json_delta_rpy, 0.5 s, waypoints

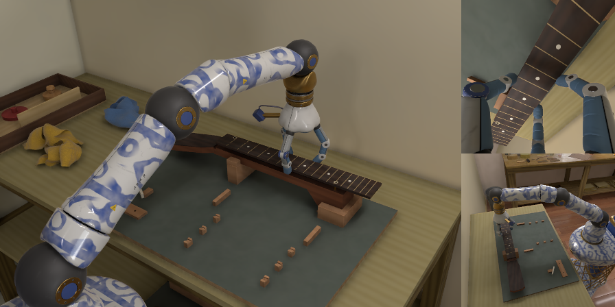R 659 -110 106, -1 -1 -100, 100 1 -1, 69, tips 0 -46 146, 34 20 146, -35 21 146. Base. Camera -242 -632 777, 66 53 -53, 60 -80 -5

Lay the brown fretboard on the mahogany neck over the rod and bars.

{"arm": {"position": {"x": -0.2, "y": 0.3, "z": -3.0}, "grip": 0.38, "thumb": {"thumb_x": 0.0, "thumb_y": 12.4, "thumb_z": -2.0}, "index": {"index_x": -3.2, "index_y": -7.6, "index_z": -1.5}, "middle": {"middle_x": 5.2, "middle_y": -9.6, "middle_z": -2.0}}, "base": {"forward": -0.2, "left": -0.1, "turn_left": 0.0}}
